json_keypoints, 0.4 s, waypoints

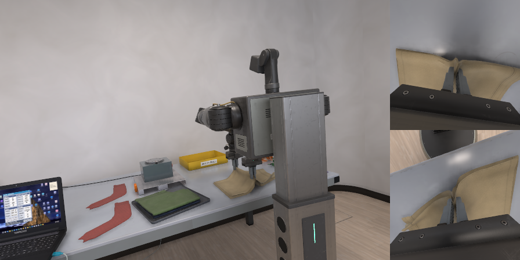R 305 7 75, 0 1 -100, -6 100 1, 8. L 525 22 74, 0 -1 -100, 7 -100 1, 8. Base. Camera -901 597 545, 97 -22 -12, -23 -97 -11
{"right": {"points": [304.7, 5.8, 195.2, 305.8, -7.3, 75.1, 304.1, 20.5, 75.3]}, "left": {"points": [524.9, 22.5, 194.3, 525.6, 7.8, 74.4, 523.8, 35.7, 74.2]}, "base": [0.0, 0.0, 0.000]}

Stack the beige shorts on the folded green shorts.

{"right": {"points": [333.5, 3.7, 345.7, 336.2, -12.8, 226.2, 332.0, 12.4, 225.3]}, "left": {"points": [555.0, 31.2, 346.2, 557.0, 15.6, 226.5, 552.9, 41.5, 225.9]}, "base": [-0.1, 0.0, 0.000]}
